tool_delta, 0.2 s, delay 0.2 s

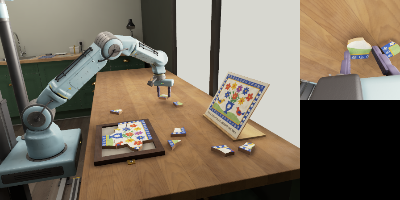R 37 351 1187, 0 100 0, 94 0 -34, 48. Base. Camera 397, -2 30 95, 100 5 0

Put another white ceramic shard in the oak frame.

R392480475500500525494 B500500500
